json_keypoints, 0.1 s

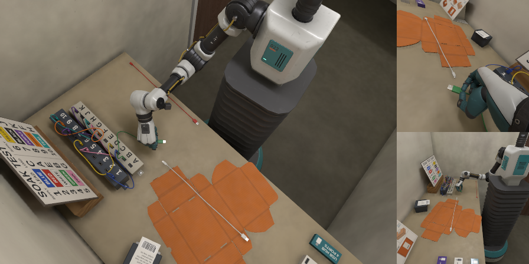R 434 -246 876, -13 20 -97, 83 55 0, 0, tips 18 37 106, 19 53 108, 7 44 67, -10 41 60, -21 40 54. Base. Camera 773 62 2041, -39 -15 -91, -56 82 11
{"arm": {"points": [449.8, -269.6, 992.7, 425.9, -251.1, 876.1, 442.6, -240.0, 876.2], "thumb": [17.6, 37.3, 105.7], "index": [19.0, 52.7, 107.6], "middle": [6.8, 44.1, 66.9], "ring": [-9.6, 41.1, 59.6], "little": [-21.4, 40.3, 53.9]}, "base": [0.0, 0.0, 0.000]}

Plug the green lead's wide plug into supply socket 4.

{"arm": {"points": [452.4, -270.9, 1006.2, 428.3, -252.5, 889.7, 445.2, -241.2, 889.7], "thumb": [18.1, 40.0, 104.0], "index": [19.1, 50.6, 106.3], "middle": [6.6, 44.1, 66.7], "ring": [-9.7, 41.2, 59.4], "little": [-20.7, 40.0, 54.3]}, "base": [0.0, -0.1, 0.000]}
